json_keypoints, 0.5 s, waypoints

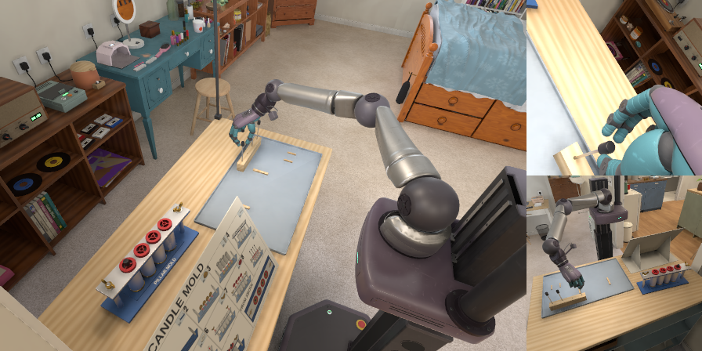R 630 -347 144, 0 0 -100, 85 53 0, 20, tips 15 30 124, 24 64 126, 7 65 125, -10 40 66, -21 39 60. Base. Camera 279 539 891, 20 -69 -70, -93 -35 8
{"arm": {"points": [630.3, -347.3, 263.5, 613.0, -357.4, 143.6, 646.6, -336.6, 143.5], "thumb": [15.4, 29.9, 124.1], "index": [24.1, 64.2, 125.8], "middle": [6.5, 64.7, 124.9], "ring": [-9.9, 40.1, 65.7], "little": [-20.9, 39.1, 59.7]}, "base": [0.0, 0.0, 0.000]}

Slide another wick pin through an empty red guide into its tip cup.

{"arm": {"points": [630.1, -347.5, 262.0, 616.7, -355.5, 142.0, 642.9, -339.3, 142.0], "thumb": [15.4, 33.9, 124.1], "index": [24.1, 58.2, 124.8], "middle": [6.5, 60.7, 124.9], "ring": [-10.0, 40.1, 65.6], "little": [-21.4, 39.2, 58.9]}, "base": [0.0, 0.1, 0.000]}
